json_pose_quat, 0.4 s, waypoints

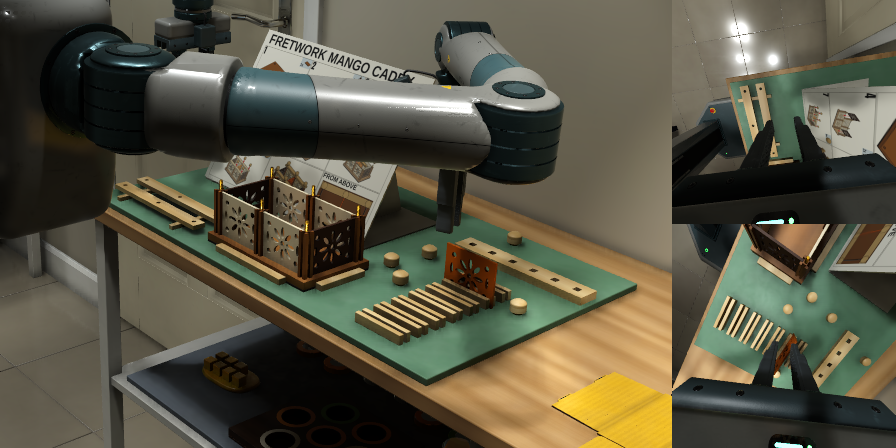R 572 -299 132, 0 0 -100, 92 39 0, 23. L 518 264 166, 0 0 -100, 100 -1 0, 38. Camera -597 -1293 747, 64 67 -38, 74 -67 5
{"right": {"position": [0.572, -0.299, 0.132], "rotation": [0.002, -0.551, -0.834, 0.000], "gripper": 0.023}, "left": {"position": [0.518, 0.264, 0.166], "rotation": [0.001, -0.710, -0.705, 0.000], "gripper": 0.038}}

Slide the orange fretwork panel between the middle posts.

{"right": {"position": [0.594, -0.331, 0.112], "rotation": [-0.001, -0.707, -0.707, -0.002]}, "left": {"position": [0.518, 0.263, 0.166]}}
